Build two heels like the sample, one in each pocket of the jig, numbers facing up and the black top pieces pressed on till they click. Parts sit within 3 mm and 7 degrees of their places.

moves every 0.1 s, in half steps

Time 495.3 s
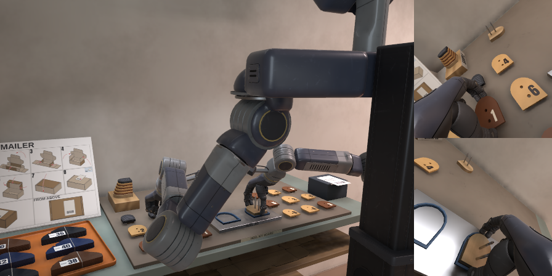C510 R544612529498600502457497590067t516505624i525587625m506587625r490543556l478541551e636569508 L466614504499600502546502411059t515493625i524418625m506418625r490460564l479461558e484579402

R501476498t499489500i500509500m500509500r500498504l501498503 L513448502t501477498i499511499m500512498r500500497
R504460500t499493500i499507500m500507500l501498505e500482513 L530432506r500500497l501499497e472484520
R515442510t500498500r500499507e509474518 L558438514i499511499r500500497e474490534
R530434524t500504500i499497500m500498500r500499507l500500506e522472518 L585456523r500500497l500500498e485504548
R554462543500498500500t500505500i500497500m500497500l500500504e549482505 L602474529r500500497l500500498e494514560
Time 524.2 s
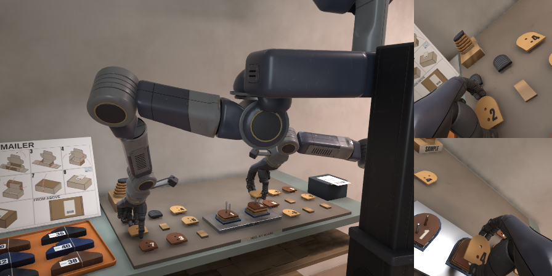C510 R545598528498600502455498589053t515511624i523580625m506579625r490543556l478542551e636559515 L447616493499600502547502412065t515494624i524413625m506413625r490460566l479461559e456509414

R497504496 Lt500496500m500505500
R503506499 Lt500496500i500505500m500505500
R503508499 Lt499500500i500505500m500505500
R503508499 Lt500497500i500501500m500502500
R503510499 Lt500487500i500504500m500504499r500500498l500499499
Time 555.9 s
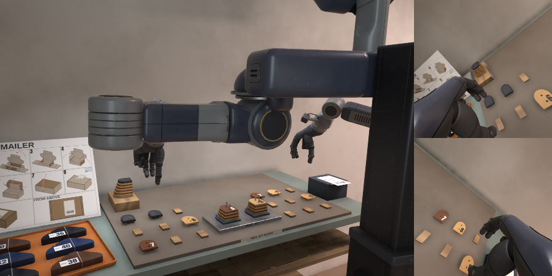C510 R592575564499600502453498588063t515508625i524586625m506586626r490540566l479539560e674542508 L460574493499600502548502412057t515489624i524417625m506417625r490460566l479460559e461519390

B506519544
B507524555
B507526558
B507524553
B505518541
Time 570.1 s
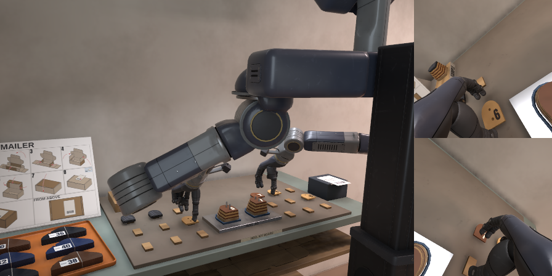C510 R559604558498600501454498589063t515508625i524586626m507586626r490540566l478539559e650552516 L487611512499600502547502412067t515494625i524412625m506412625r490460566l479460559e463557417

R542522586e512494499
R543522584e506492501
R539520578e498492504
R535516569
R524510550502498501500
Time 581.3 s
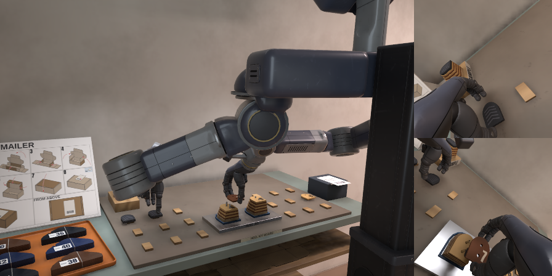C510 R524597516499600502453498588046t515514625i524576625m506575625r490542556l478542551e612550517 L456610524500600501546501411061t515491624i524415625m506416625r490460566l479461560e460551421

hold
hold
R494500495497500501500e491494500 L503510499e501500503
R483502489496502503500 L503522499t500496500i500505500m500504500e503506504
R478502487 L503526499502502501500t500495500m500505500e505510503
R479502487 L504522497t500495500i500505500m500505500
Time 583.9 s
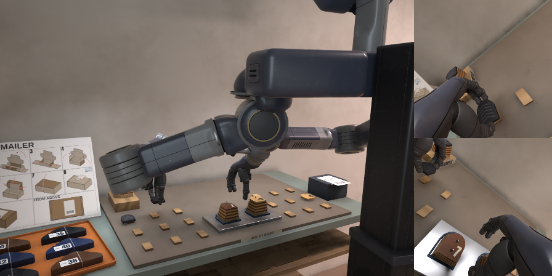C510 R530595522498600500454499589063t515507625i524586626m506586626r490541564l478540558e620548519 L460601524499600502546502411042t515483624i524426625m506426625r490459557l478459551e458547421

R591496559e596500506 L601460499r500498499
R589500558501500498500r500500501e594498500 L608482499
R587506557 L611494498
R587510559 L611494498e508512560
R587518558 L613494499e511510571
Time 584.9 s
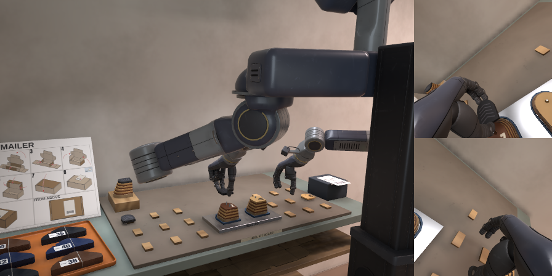C510 R577603554499600500454499589063t515507625i524586626m506586626r490541566l478539559e667550510 L519594524499600502546502411042t515483624i524426625m506426625r490457556l478459551e467553454

R585524558 L601508499e557516582
R584524556 L589510498
R579522553e533492479 L564508498
R571520547e523490485 L539504497
R552514535 L517500497
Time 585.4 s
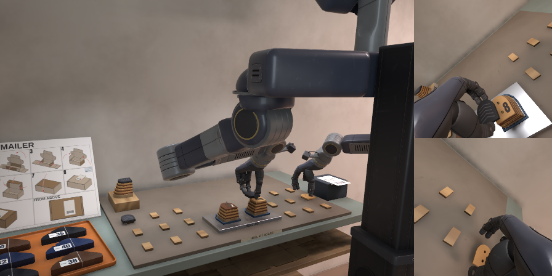C510 R599609570499600501454498589063t515507625i524586626m506586626r490541566l478539559e678548503 L540597524499600501545502411042t515483624i524426625m506426625r490457556l478459551e480557470

R532508521
R514502507
hold
hold
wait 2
L498500499
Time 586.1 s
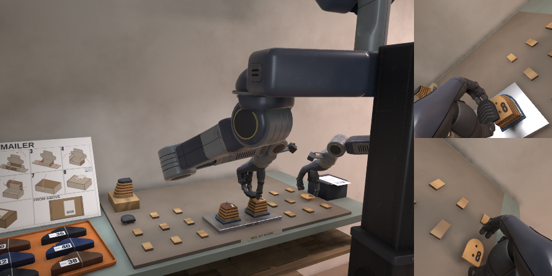C510 R604611573499600502454498589063t515507625i524586626m506586626r490541566l478539559e679548502 L540597524499600501545502411042t515483624i524426625m506426625r490457556l478459551e480557471

R497498496 L496500498
hold
hold
hold
R498510499 L508500502503500499500
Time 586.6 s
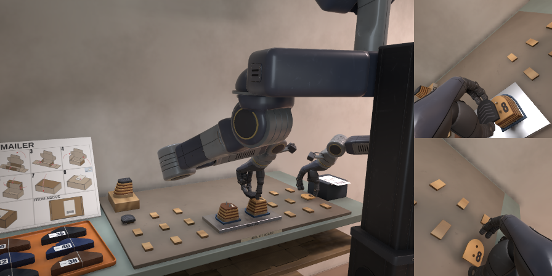C510 R603610572499600502454498589063t515507625i524586626m506586626r490541566l478539559e679548502 L540597524499600501545502411042t515483624i524426625m506426625r490457556l478459551e480557470

R498520499t500503500i500496500m500496500 L517500506504500497500
R499524497t500504500i500495500m500495500 L522500509
R501522498m500495500 L521500508
R501514498t500504500i500495500m500495500 L513504505
Ri500495500m500495500 L506504501
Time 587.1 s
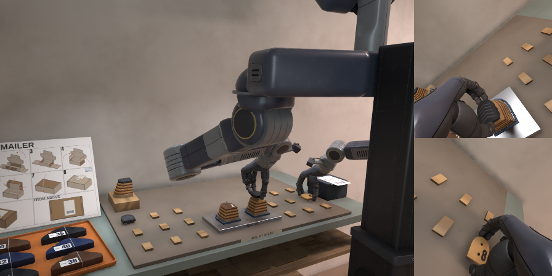C510 R603616573499600502454498589054t515511625i524580626m506580626r490541566l478539559e678551501 L545597526500600503545502411042t515483624i524426625m506426625r490457556l478459551e484558473

Rt500504500i500495500m500494500 L503506499
Rt500504500i500494500m500494500 L499506497
Rt500499500i500494500m500494500 L499508497
Rt500503499i500498499m500498499 L499506497
Rt500513498i499496499m500495498r500500499l501500499 L498506499
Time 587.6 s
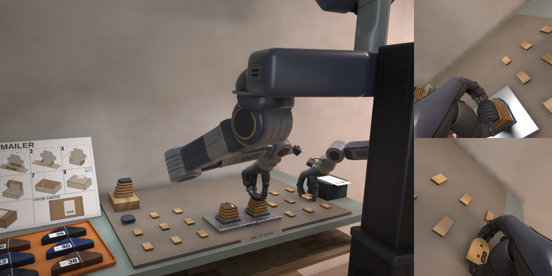C510 R603616573499600502454498589047t515512625i524574626m506574626r490541566l478539559e678551501 L545599526500600503545502411041t515482624i524426625m506426625r490457556l478459551e484559473

Rt501522496i499492498m500492497r500500497l501500497 L498504499
Rt502523496i499490498m500490497 L499502497
Rt502523496i499488498m500488497r500500497l501500497
Rr500500497
Ri498488498l500500498
Rr500500497l500500498 Lt501484497i498509498m500508498
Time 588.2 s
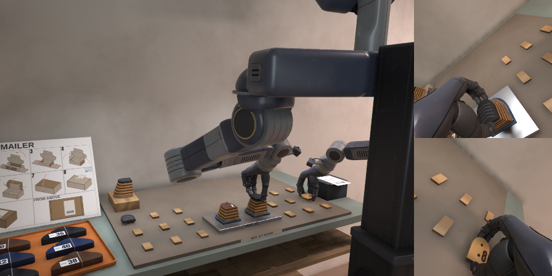C510 R603616573499600502454498589044t515515624i524574625m506574626r490540560l479539554e678551501 L545600527500600503545502411042t515483624i524426625m506426625r490457556l478459551e484559473

L499498497t500494500i499503500m500503500
R499496497r500501497l500501498 Lt500501500i500499500m500499500
R499488497 Lt500502500i501498500m500498500
R499474497e504482506 L501498498t500503500i500497500m500497500
R497452496r500501499l500501499e506470510 L501496498t500503500i500496500m500496500
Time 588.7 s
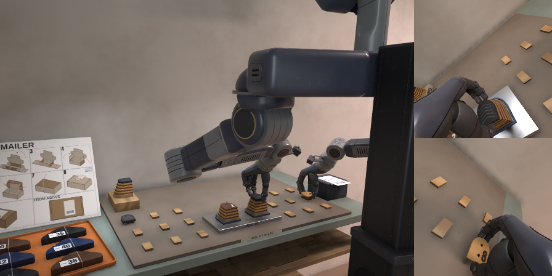C510 R603612573499600502454498589044t515515624i524574625m506574626r490541557l479541552e679549502 L545600526500600503545502411048t515486624i524423625m506423625r490457556l478459551e484559473

R493432492e505464512 L496492498t500506500i500492500m500492500r500502504l500500503
R472426479e499468515 L488480496r500501503l500501503
R451432464r499501499l500501499e487474521 L476470495t500503500r500502506l501502506e479482494
R431454450e475488528 L445476490r500500504l500501503e456482467
R420478442e462500530 L410488488r500500504l500500503e437486435
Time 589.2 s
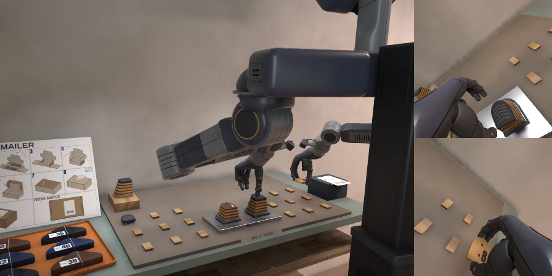C510 R592597564499600502454498589044t515515624i524574625m506574626r490542556l478542551e677542506 L537595525500600503545503411060t515491624i524415625m506416625r490459562l478460557e479556470

R414490439e452508532 L394496484r500500502l500500502e431488414
R414492439e445510533 L389496484r500500502e438484406
R417494438e438510534 L389496484r500500502e447482401
R417494438e432508533 L392500484l500500501e457484402
R417494438500498500500e426506532 L394506484499498502500r500501501e466484407
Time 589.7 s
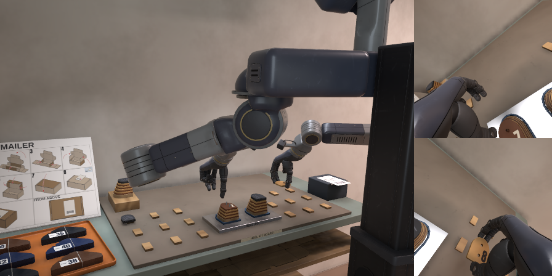C510 R568595548499600502454498589044t515515624i524574625m506574626r490542556l478542551e662544514 L507595522500600503545502411061t515491624i524415625m506416625r490459565l478460559e463552444

R417496438e420506529 L393512486r500501501e477486412
R418496441e416506525 L393518486l501501501e484488416
R418496441e411506520 L393522486e489488423
R419496439e408504514 L394522484e496488433
R420498437e404504508 L395522485e499486444
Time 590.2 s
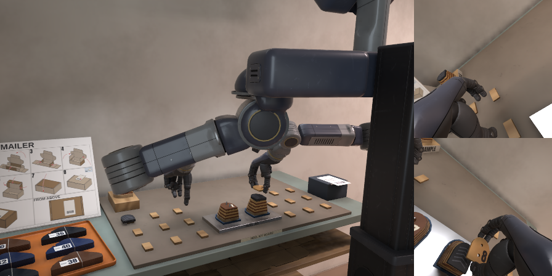C510 R546594532499600502453498588044t515515624i524574625m506574626r490542556l478542551e639546521 L477600518500600502546502411061t515491624i524415625m506416625r490460566l479461560e459548421

R421502440e403504501 L395522485e499486457
R421506443e404504494 L395522485e499486466
R429510446e414504488 L395520485e499488475
R440512454e428504486 L395520485499498502500e498488486
R460508469 L402520486e498490495
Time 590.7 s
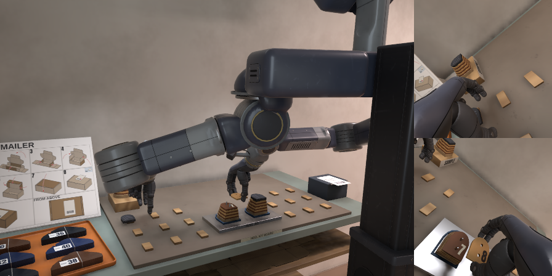C510 R526597518500600501453498588044t515515624i524574625m506574626r490542556l478542551e616547519 L448607515500600501546501411061t515491624i524415625m506416625r490460566l479461560e458544412

R479504480 L411518489e497492501
R492502489 L435512492501500503500
L461506494
L484500496
R503498499
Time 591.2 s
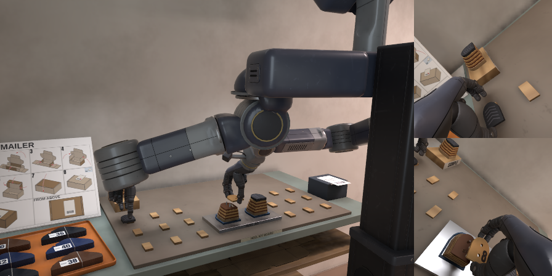C510 R524597516499600502453498588044t515515624i524574625m506574626r490542556l478542551e612547518 L434610513499600502546502411061t515491624i524415625m506416625r490460566l479461560e458543412

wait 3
R503498499
R504498500 L505498498
R506498501
hold
Rt503523496r500501500
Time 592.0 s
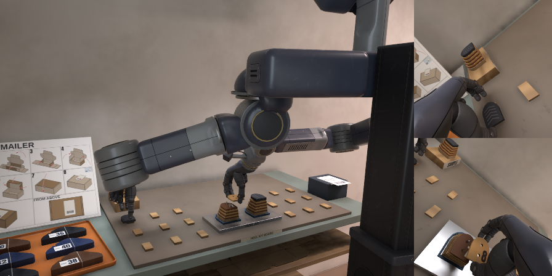C510 R524597516499600502453498588044t515515624i524574625m506574626r490543556l478542551e612547518 L435610513499600502546502411061t515491624i524415625m506416625r490460566l479461560e458543412

L503498499
R499500497 L503500499
R492500494 L503508499
R484500487503502499500 L503518499t500495500i499504500m500504500
R479500485 L503524499i499505500m500505500
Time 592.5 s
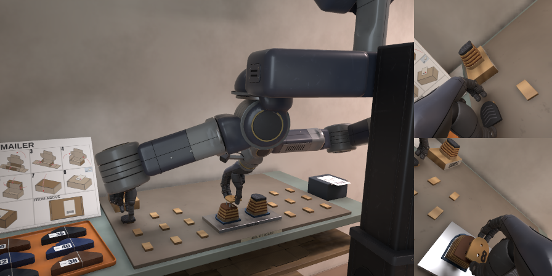C510 R522598515500600502454498589044t517515624i524574625m506574625r490543556l478542551e610547517 L435613513499600502546502411056t515489624i524418625m506418625r490460566l479461560e459545413

R480502486 L503522499t500495500i500505500m500505500
R487502491 L503512499t500496500i500505500m500505500
R496504496 Lt500496500i500505500m500505500
R501506498 Lt500496500i500505500m500505500
R504506497 Lt500501500i500505500m501502500
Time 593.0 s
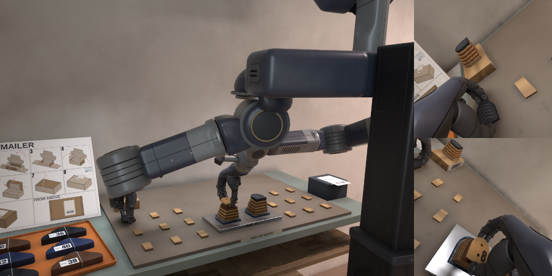C510 R519599513500600503454498589044t517515624i524574625m506574625r490543556l478542551e606548516 L435615513499600502546502411045t515485625i524425626m506424626r490460566l479461560e459547413

R504508497t500523496 Lt500497500i500501500
R501510498t500517497i499491498m500491497 Lt501488498i499504499m500505498r500500498l500499498
R501510498t500506499i500497499m500497499 Lt502479496i499507498m499509497r500500497l501500497
R503510499t501499500i500501500m500501500 Lt502478495i499510498m499510497r500500497l501500497
R503506499t501498500i500503500m500502500 Lt501478496i499512498m500511497r500500497l501500497
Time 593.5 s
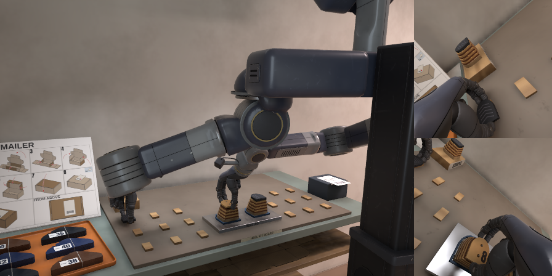C510 R519601513499600503454497589047t516512624i524575625m506574625r490543556l478542551e606549515 L435615513499600502546502411042t516482624i524425625m505425625r490460563l479461557e459547413

Rt501498500i500504500m500504501 Lr500500497
Rt500497500i500504500m500505501 L501488498r500500497l500500498
R503496499t499490500i500512500m500515500r500498503l500498503 L503474499r500500497l500500498e494480499
R506478501t499489500i499515500m500516500r500499503l500499503 L510450498
R513466505t499501500i499503500m500503500r500498506l501498506e508480511 L524434496r500499497l500499498
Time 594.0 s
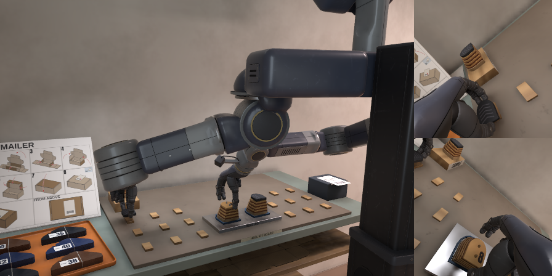C510 R519599514500600503454498589073t516502624i524590625m506590626r490542559l478541553e606549515 L436608513499600502546502411042t515483624i524426625m506425625r491460559l479461554e458543412

R538462519t499497500i499505500m500505500r500499504l501499503 L552436495
R563466534t499489500i500512500m500512500 L581450496
R579474547498500499500t500483499i500514500m500518500r500500502l500500502e583492522 L597470495r499499499l500499499e500496496
R587482550r500500502e592492517 L603486496e501506503
R588486551i500505499r500500502e596494510 L606494495e500516509
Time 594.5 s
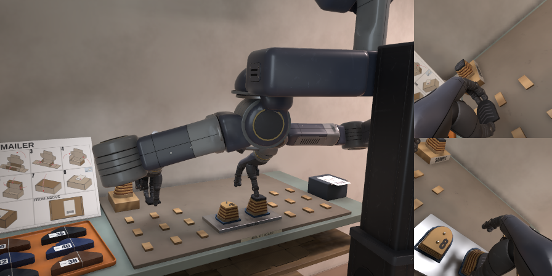C510 R538592525500600502454498589096t515489623i524602625m506606626r490541564l478540558e624545521 L459599512499600502546502411042t515483624i524426625m506425625r490459557l478459552e458540410

R588486549r500500502l501500502e597494504 L606496495r500499499l500499499e501522521
R587484550498500499500e596492497 L604494494e501522525
R588486551e595492490 L604494494e501524534
R588486551e593492484 L606496495e502524546
R588486551e590490478 L606496495e503526555
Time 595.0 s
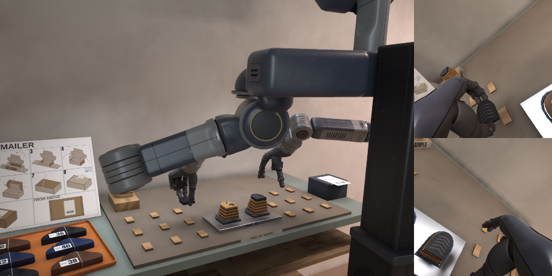C510 R561589539500600501454499589096t515488623i524605624m506606626r490541565l479540559e650544519 L487598511499600502546502411042t515483624i524426625m506425625r490458556l478458551e459547417

R588484551e585488473 L604494494e506528564
R587484550497500501500r500499501e581490469 L601494495e510528574
R581486548e570490468 L592496495e513526576
R572488543e557490471 L581496496e518522572
R553492529 L556496495e516516553
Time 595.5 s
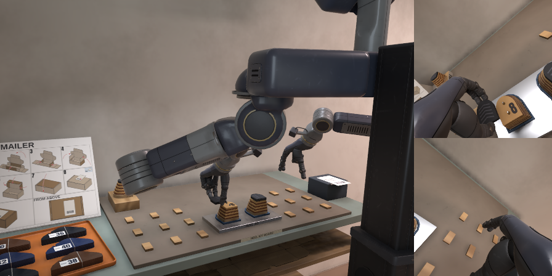C510 R582585552500600500454500589096t515488623i524605624m506606626r490540566l479540559e671541511 L511597510499600502546502411042t515483624i524426625m506425625r490458556l478458551e462554435

R532494516 L533498497e511510532
R514496507 L515500496
hold
R499498497 L501498498
hold
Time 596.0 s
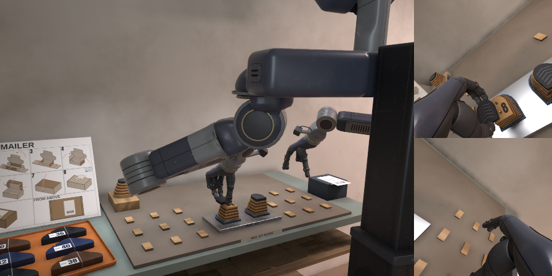C510 R585585554500600500454500589096t515488623i524605624m506606626r490540566l479540559e674540509 L514597510499600502546502411042t515483624i524426625m506425625r490458556l478458551e463555440

hold
hold
hold
R500500496 L498500499
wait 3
L510500503501500498500
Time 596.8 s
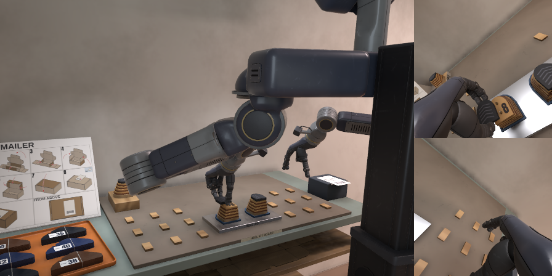C510 R585585553500600500454500589096t515488623i524605624m506606626r490540566l479540559e674540509 L514597510499600502546502411042t515483624i524426625m506425625r490458556l478458551e463555439

L519500507499500497500
L522500509
L521502511
L514504507
L508504502
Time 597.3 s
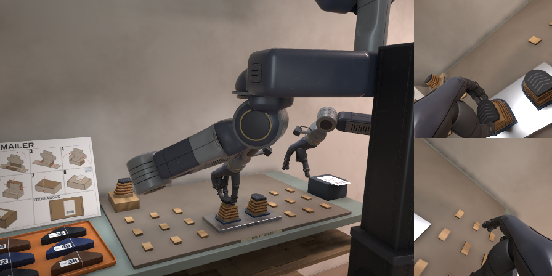C510 R585585553500600500454500589096t515488623i524605624m506606626r490540566l479540559e674540509 L519597513500600501546501411042t515483624i524426625m506425625r490458556l478458551e466557445

R499498497 L503506499
L501506498
L499506497
L501506498
L501506498
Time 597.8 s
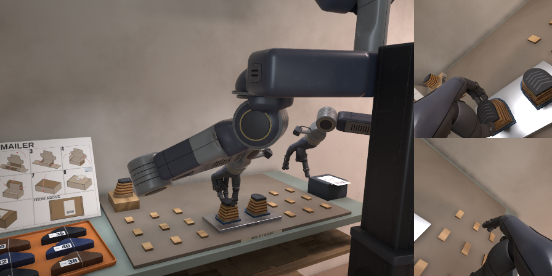C510 R585585553500600500454500589096t515488623i524605624m506606626r490540566l479540559e674540509 L519599513500600501546501411042t515483624i524426625m506425625r490458556l478458551e466558445

L501504498
L499502497
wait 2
L501500498
Lt501483497i499508499m500508499r500499500
Lt500494500i500503500m500503500
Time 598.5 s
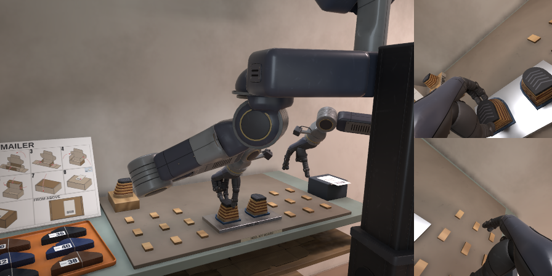C510 R585585553500600500454500589096t515488623i524605624m506606626r490540566l479540559e674540509 L519600513500600501546501411042t515483624i524426625m506425625r490457556l478458551e466558445

L501498498t500501500i500499500m500499500r500501500
Lt500502500i500498500m500498500r500501500
L501498498t500503500i500497500m500497500
L501496498t500504500i500496500m500496500
L501492498t500507500i500492500m500493500r500500503l500502504
L500480496t500505500m500494500r500501503l500501503e496488507
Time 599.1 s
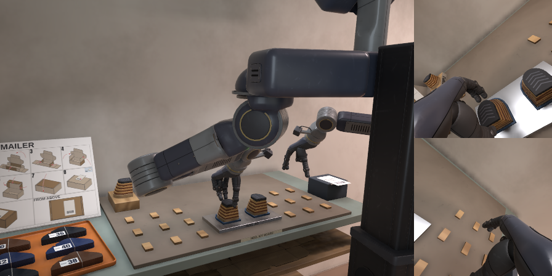C510 R585585553500600500454500589096t515488623i524605624m506606626r490540566l479540559e674540509 L519599513500600501546501411057t515490625i524418626m506418626r490459558l478459553e466558445

L501470494r500501507l501502505e495484511
L501468494l500500503
L500472491497500501500l500500503
Lr500500502l500500502
L502496496r500500502
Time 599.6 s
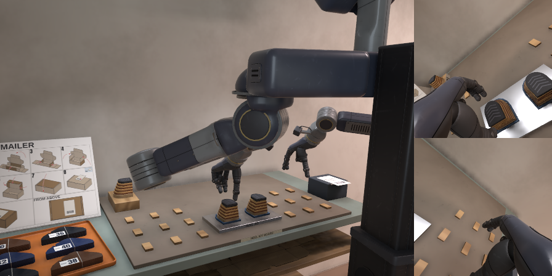C510 R585585553500600500454500589096t515488623i524605624m506606626r490540566l479540559e674540509 L519593511500600500546500411061t515492625i524416625m506416625r490460565l478460558e465555447

Lt500499500i499500500r500500502l500500501
Ll501500501
Li500499500
L499498497t516493501i501490499m500495501r500501501
Lt543469494i501477496m500484501r500502515l500502505
Lt553446477i502457484m500460496r496477547l497494528
Lt535430460i502457478m499447484r493425547l488461544
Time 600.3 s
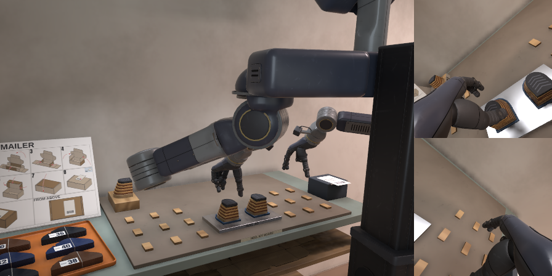C510 R585585553500600500454500589096t515488623i524605624m506606626r490540566l479540559e674540509 L519592511500600500546500411056t558463619i525389620m506395627r490460588l481461569e465555447

Lt501435455i501473483m498457481r492396510l477426525
Lt483457470i500488490m499478485r496422483l483430500
Lt488484489i500495494m499490491r500476487l495462487
Lt495499501i497507506m499502501r501500499l501490493
Lt497514511i491537523m499536518r501525514l502502501
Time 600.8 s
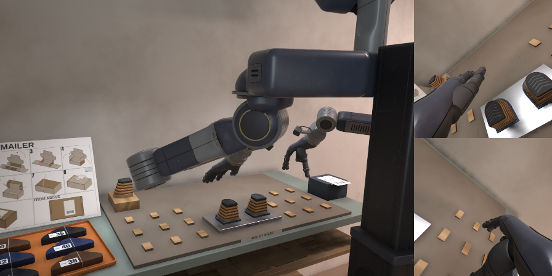C510 R585585553500600500454500589096t515488623i524605624m506606626r490540566l479540559e674540509 L519592511500600500546500411028t560400576i525362603m504351607r483363605l459384592e465555447

Lt488528513i491570526m500586507r504567511l507537512
Lt477540507i495573514m502592469r506590477l515571494
Lt469542495i500553500m503560453r506567452l515567466
Lt478528493m502519467r503527455l504535458
Lt486516496l505506476
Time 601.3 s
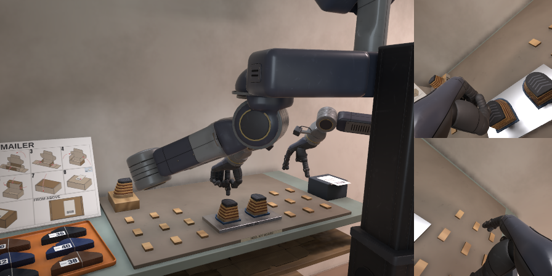C510 R585585553500600500454500589096t515488623i524605624m506606626r490540566l479540559e674540509 L519592511500600500546500411000t528450584i517448626m506456580r490460573l475462568e465555447

Lt494505498i500504499m500501494r500500493l503500492
L501502498t498502498l501500497
L501512498t499501498
L500522500
L500526500
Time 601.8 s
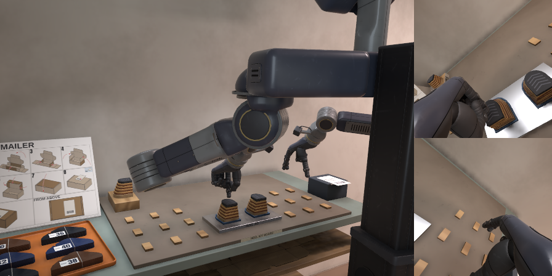C510 R585585553500600500454500589096t515488623i524605624m506606626r490540566l479540559e674540509 L519595511500600500546500411000t522455580i517452625m506457575r490460567l477461560e466556446

L499524497
L502522496
L502522496
L502528496498500499500
L503532495
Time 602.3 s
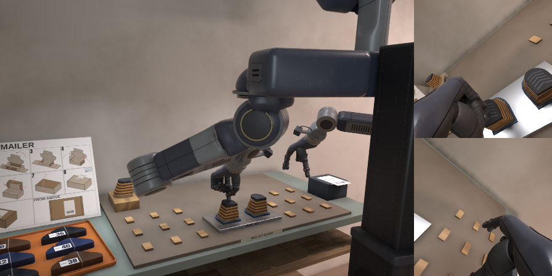C510 R585585553500600500454500589096t515488623i524605624m506606626r490540566l479540559e674540509 L519598512499600502547502412000t521456580i518455624m506457575r490460567l477461560e466558444

L504534493i499496501
hold
Li499496501
Li499492503
L505530494i499491503e501500503
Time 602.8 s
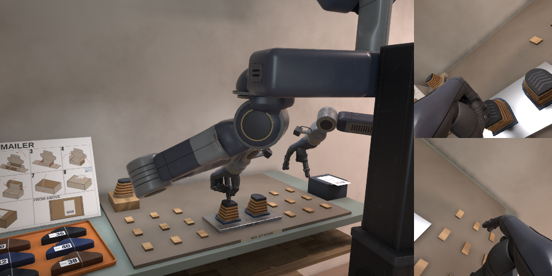C510 R585585553500600500454500589096t515488623i524605624m506606626r490540566l479540559e673540509 L518598512500600503547503412000t521456580i518456623m506457575r490460567l477461560e466558443

L506522492
L506510492i499494502
L509484496i499494502
L514460503i499494502
L538456517i500499500e520488566
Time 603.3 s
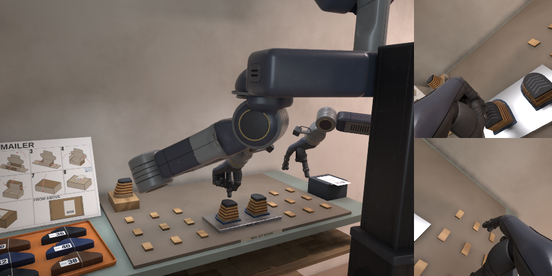C510 R585585554500600500454500589096t515488623i524605624m506606626r490540566l479540559e674540509 L521593513500600500547500412000t521456580i517449626m506457575r490460567l477461560e466557447

L566470529i500502499e538492593
L583488540i500503499e557500600
L588498544i500503499e567502594
L579504540e562500576
L563508530i500501500e553500556
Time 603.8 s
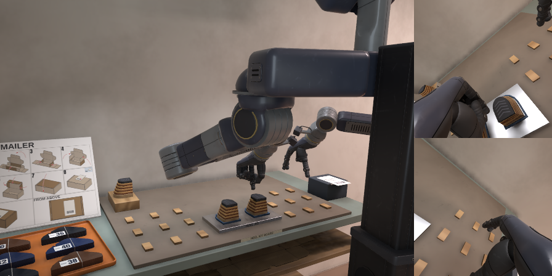C510 R585585554500600500454500589096t515488623i524605624m506606626r490540566l479540559e674540509 L542591524499600500546500411000t521456580i517453624m506457574r490460567l477461560e481556472

L537522516
L513536505i500499500
L503534499
L499524497
L499518497
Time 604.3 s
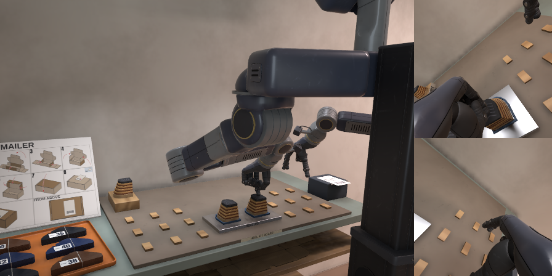C510 R585585553500600500454500589096t515488623i524605624m506606626r490540566l479540559e674540509 L545598526500600501547501412000t521456580i518454623m506457574r490460567l477461560e485559474

L500522496i499496502
L500528496
L501532494i499496502
hold
Li499493503
